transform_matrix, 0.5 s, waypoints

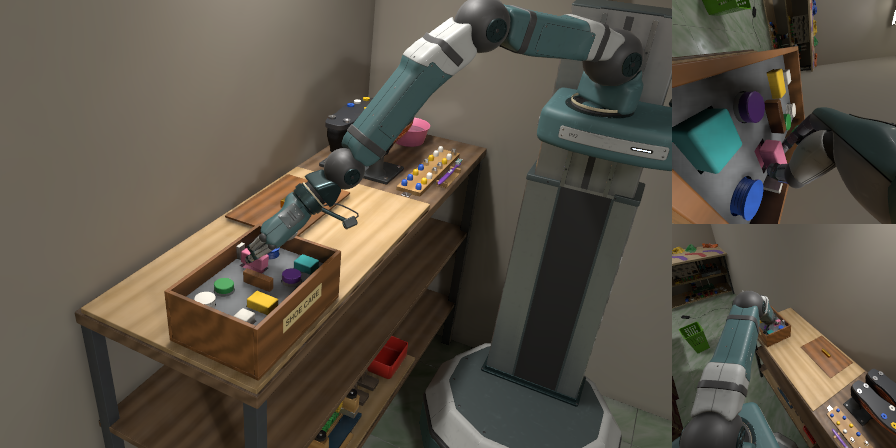R 638 -485 116, 3 -63 -77, 100 0 4, 9, tips 16 29 124, 15 63 125, 7 45 63. Base. Camera 1464 113 774, -77 -40 -50, -48 87 4
matrix: 0.025 0.999 0.033 0.638 0.775 0.002 -0.632 -0.485 -0.631 0.041 -0.775 0.116; gripper: 0.009; thumb: 0.016 0.029 0.124; index: 0.015 0.063 0.125; middle: 0.007 0.045 0.063
base: 0.000 0.000 0.000

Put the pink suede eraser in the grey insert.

matrix: 0.016 0.999 0.036 0.637 0.771 0.011 -0.637 -0.485 -0.637 0.038 -0.770 0.112; gripper: 0.000; thumb: 0.016 0.044 0.119; index: 0.017 0.048 0.120; middle: 0.006 0.045 0.063
